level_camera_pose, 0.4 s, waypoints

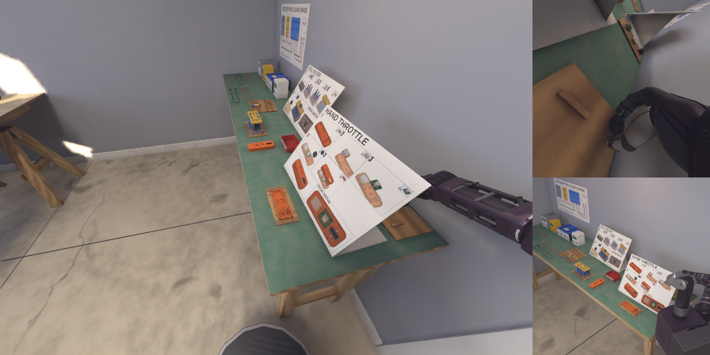R 475 504 413, 34 94 5, -15 0 99, 40, tips 13 13 105, 20 66 106, 5 65 105, -9 34 55, -18 33 50. Base. Camera 528, 0 70 72, 100 0 0
R619626353534594505485500599040t500500500i500500500m500500500r500500500l500500500 B500500500

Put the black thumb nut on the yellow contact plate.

R619626353533594505485500599030t500505500i500494500m500495500l500500499
